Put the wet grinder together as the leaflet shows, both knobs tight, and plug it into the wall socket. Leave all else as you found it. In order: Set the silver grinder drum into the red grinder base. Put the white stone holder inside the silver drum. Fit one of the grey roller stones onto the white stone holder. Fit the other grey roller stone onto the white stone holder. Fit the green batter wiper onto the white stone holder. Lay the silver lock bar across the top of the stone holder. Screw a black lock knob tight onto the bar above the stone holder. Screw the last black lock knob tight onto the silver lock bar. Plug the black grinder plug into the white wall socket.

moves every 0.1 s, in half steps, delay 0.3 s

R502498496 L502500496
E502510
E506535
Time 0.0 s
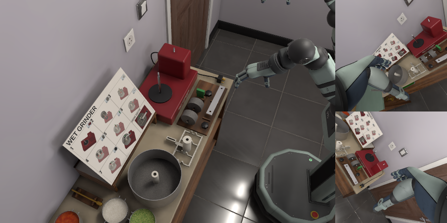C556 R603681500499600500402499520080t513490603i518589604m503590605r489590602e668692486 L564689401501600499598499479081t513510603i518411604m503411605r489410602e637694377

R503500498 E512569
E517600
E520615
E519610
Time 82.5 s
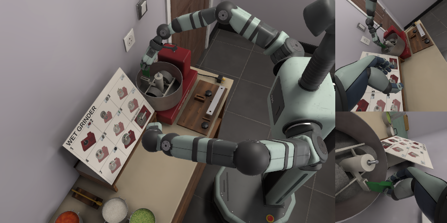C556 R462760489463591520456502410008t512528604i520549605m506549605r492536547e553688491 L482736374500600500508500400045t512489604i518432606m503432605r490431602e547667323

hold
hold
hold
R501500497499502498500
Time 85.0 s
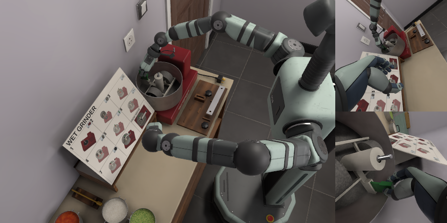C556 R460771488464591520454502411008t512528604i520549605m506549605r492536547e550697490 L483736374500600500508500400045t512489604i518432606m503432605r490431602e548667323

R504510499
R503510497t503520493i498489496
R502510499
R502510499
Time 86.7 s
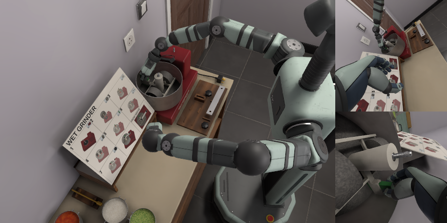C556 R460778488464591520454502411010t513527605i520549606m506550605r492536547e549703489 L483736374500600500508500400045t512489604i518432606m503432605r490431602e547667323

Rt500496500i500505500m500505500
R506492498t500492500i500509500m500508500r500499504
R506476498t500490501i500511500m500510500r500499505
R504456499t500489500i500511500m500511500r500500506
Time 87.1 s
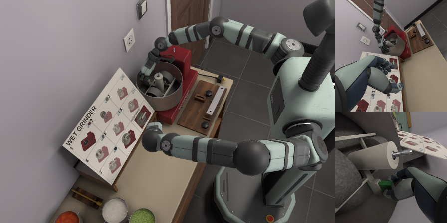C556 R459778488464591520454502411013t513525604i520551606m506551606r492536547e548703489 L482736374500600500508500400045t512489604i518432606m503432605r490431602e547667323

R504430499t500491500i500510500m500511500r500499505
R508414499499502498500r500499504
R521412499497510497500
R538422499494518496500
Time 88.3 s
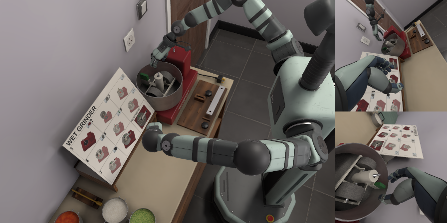C556 R482752489482596520423499436046t513510605i520568606m506569605r492534555e568667495 L483736374500600500508500400045t512489604i518432606m503432605r490431602e547667323

R583526493483554494500
R580528492482554492500
R579528490481554490500
R580526492481556488500
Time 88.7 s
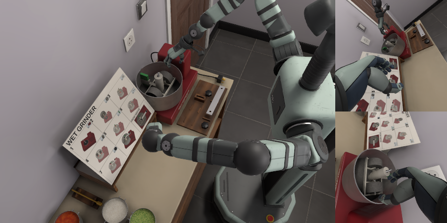C556 R498755488493599513406498466046t513510605i520568606m506569605r492534555e579661499 L483736374500600500508500400045t512489604i518432606m503432605r490431602e547667323

R578528493483556487500
R578530491483552487500
R574540488486544484500e492508501
R571554485487534481500e479520506
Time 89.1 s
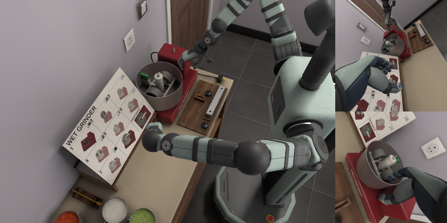C556 R517761486503600498401503510046t513510605i520568606m506569605r492534555e585659500 L483736374500600500508500400045t512489604i518432606m503432605r490431602e547667323

R567570480489520483500e461534510
R563582475490510484500
R560590472491502486500
R560592472494500489500
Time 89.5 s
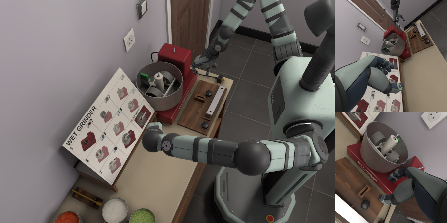C556 R533770483512598485410517540046t513510605i520568606m506569605r492534555e583660501 L483736374500600500508500400045t512489604i518432606m503432605r490431602e547667323

R555584471500500500500
R552572472504500511500
R541554479508500516500
R531536485509500518500
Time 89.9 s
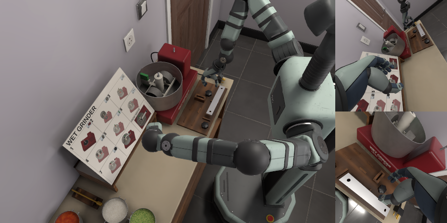C556 R546789478521595479414528542046t513510605i520568606m506569605r492534555e573672504 L482736374500600500508500400045t512489604i518432606m503432605r490431602e547667323

R516518492
R506506500502500506500
hold
R502498499
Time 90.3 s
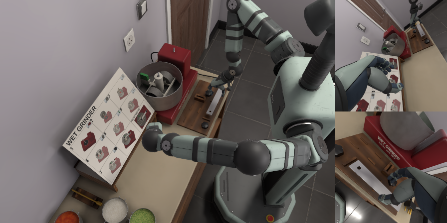C556 R554801474512598483412518543046t513510605i520568606m506569605r492534555e567689508 L483736374500600500508500400045t512489604i518432606m503432605r490431602e547667323

R501500497501500502500
R499510496503498509500
R497522497506496517500
R498530501507498519500e562594554
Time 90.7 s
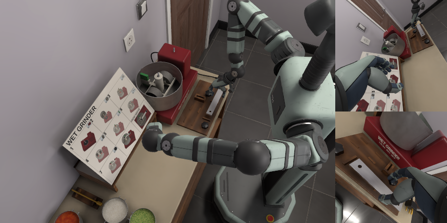C556 R554802474510598484411516543046t513510605i520568606m506569605r492534555e568692510 L483736374500600500508500400045t512489604i518432606m503432605r490431602e547667323

R500532504506498517500e554602538
R502534506506500511500e521584511
R501534504e493560492
R499526498501500504500
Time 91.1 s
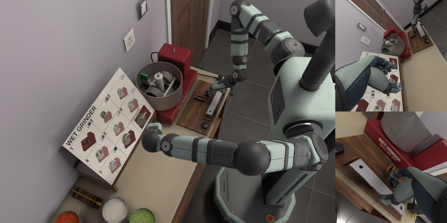C556 R553806473501599488410506542046t513510605i520568606m506569605r492534555e576704517 L482736374500600500508500400045t512489604i518432606m503432605r490431602e547667323

hold
R503502497
hold
Rt500501500m499499500
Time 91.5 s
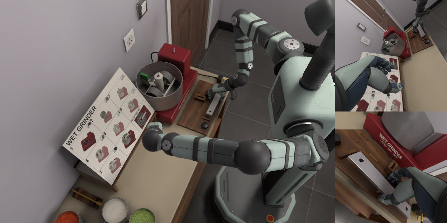C556 R553813475496600491409500542046t513510605i520568606m506569605r492534555e577717517 L483736374500600500508500400045t512489604i518432606m503432605r490431602e547667323

Rt500505500i500496500m499496500
Rt500506500i500495500m500495500
Rm500495500
Rt500504500i500494500m500494500
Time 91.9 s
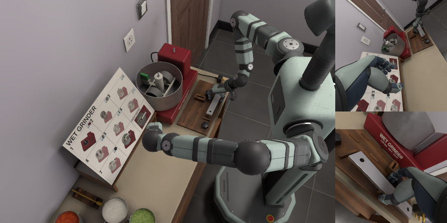C556 R553813475496599491409500542046t513510605i520568606m506569606r492534555e577718517 L483736374500600500508500400045t512489604i518432606m503432605r490431602e547667323

Rt500504500i500493500m500495500
Rt500504500i500498500m500494500
Rt500499500i500499499m500494500
Rt500501500i500495499m500499500
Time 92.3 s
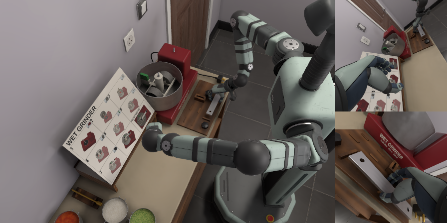C556 R553813474496599491409500542035t513516605i520564606m505563606r492534555e577717517 L482736374500600500508500400045t512489604i518432606m503432605r490431602e547667323

Rt500509498i499492498m500496498r500500499
Rt501512498i499491499r500500498
Rt500508499i499492499
R506500498m500495498r500500498
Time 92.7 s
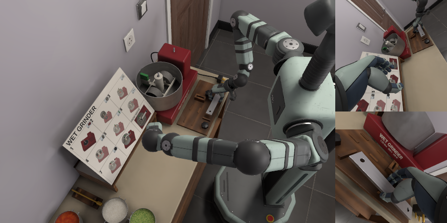C556 R553813475495599491409500542032t513516605i520562606m505558606r492534555e577717517 L483736374500600500508500400045t512489604i518432606m503432605r490431602e547667323

R502494493497498497500t500508498m500494498r500500498
R498486494495498491500t500510498i499494499r500500498e513452512
R497476499494500489500t501512497i499493498m500493498r500500498e510438509
R498472505493500488500t501514497m499492498r500501498e503438501 Le496504501
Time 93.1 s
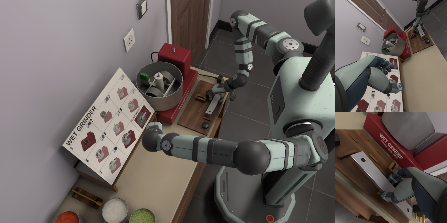C556 R553813475495599491409500542028t513518605i520560606m505559605r492534553e577717517 L483736374500600500508500400045t512489604i518432606m503432605r490431602e547667323

R495464508494500485500e485428488
R481440513495500481500t501516496i499492498m499492497r500501498e467400469
R468416518496500478500t502517496m500491497
R455404523502500482500t502518495i499491498
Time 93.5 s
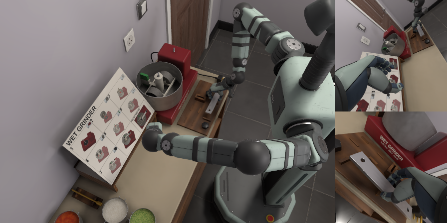C556 R551809474502599486409508541027t512518604i520558605m505558605r492534551e579707519 L483736374500600500508500400045t512489604i518432606m503432605r490431602e547667323

R451398522507500489500t502519495m500490497r500501499
R448396521509498495500t501520494i499490498m500490496r500501499
R447396519511498500500
R447398517513498506500
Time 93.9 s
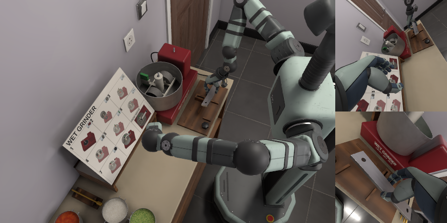C556 R545794477515597483411521541027t513518604i520558605m505558605r492535549e576685513 L482736374500600500508500400045t512489604i518432606m503432605r490431602e547667323

R443400519512500509500e528444471
R437406521510500509500
R431416526508500510500
R424430530509498512500
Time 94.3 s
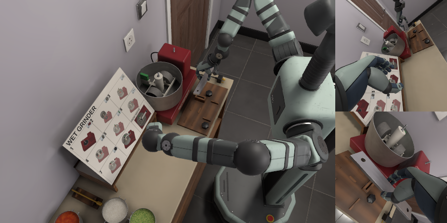C556 R534773481515598490411518542026t512519604i520558605m505558605r492536548e580667505 L483736374500600500508500400045t512489604i518432606m503432605r490431602e547667323

R423448533507500512500
R426470531504500511500
R430486530503500508500
R431500532502500506500
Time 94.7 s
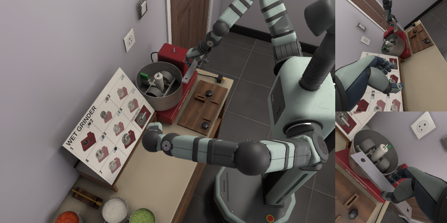C556 R519755487508600496410509542026t512519604i520558605m506558605r492536548e585659501 L483736374500600500508500400045t512489604i518432606m503432605r490431602e547667323

R430506534502500506500
R430510534
R436508530501500504500
R450506525
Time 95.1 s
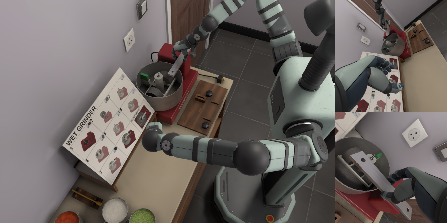C556 R503752493502600498410503543026t512519604i520558605m506558605r492536548e579661499 L483736374500600500508500400045t512489604i518432606m503432605r490431602e547667323

R468502516
R486498507
hold
R504496499501500502500
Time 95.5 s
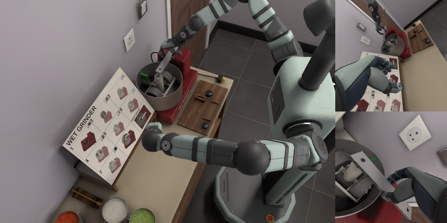C556 R489754500501600499410501543026t512519604i520558605m506558605r492536548e570667497 L482736374500600500508500400045t512489604i518432606m503432605r490431602e547667323

hold
hold
R503498497
R504500494502498499500
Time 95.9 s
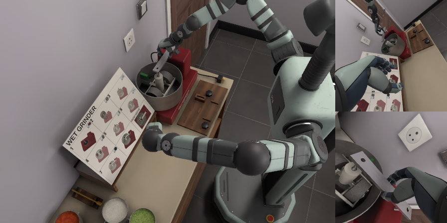C556 R487754501500600499409500543026t512519604i520558605m506558605r492536548e569668496 L483736374500600500508500400045t512489604i518432606m503432605r490431602e547667323

R504502492
R504504492
R502506495503500501500
R503508497
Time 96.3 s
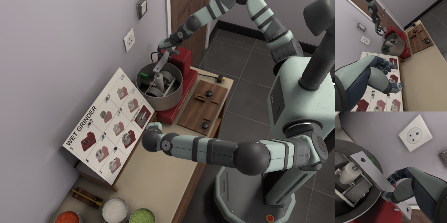C556 R487755501500600500409500542026t512519604i520558605m506558605r492536548e569667496 L482736374500600500508500400045t512489604i518432606m503432605r490431602e547667323

R504508499
R502508499
R502508499
R504508499
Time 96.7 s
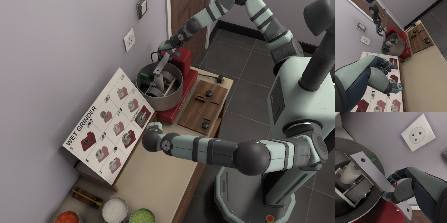C556 R487757500500600501409499542026t512519604i520558605m506558605r492536548e568668496 L483736374500600500508500400045t512489604i518432606m503432605r490431602e547667323

R504508499
R504508499
R502508499
R502508499
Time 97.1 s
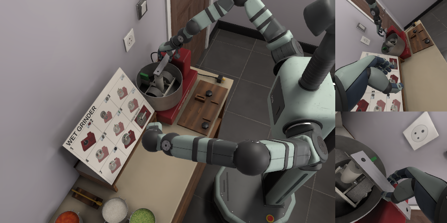C556 R487759500500600501409499542026t512519604i520558605m506558605r492536548e567669496 L483736374500600500508500400045t512489604i518432606m503432605r490431602e547667323

R502508499
R504508499e493514505
R504508499
R502508499
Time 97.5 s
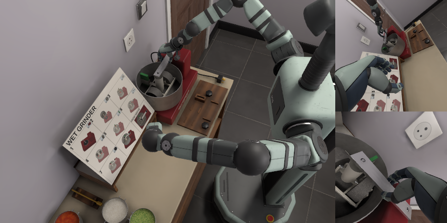C556 R487761500500600501409499542026t512519604i520558605m506558605r492536548e566670496 L483736374500600500508500400045t512489604i518432605m503432605r490431602e547667323

R502508499
R504508499
R504506499
hold
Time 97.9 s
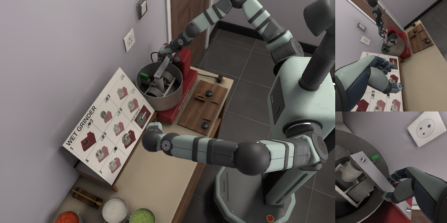C556 R487764500500600501409499542026t512519604i520558605m506558605r492536548e566672497 L483736374500600500508500400045t512489604i518432606m503432605r490431602e547667323

hold
hold
R502500499t502517496i500492498m499491497r500500499
R503498501t501507499i500497499m500496499
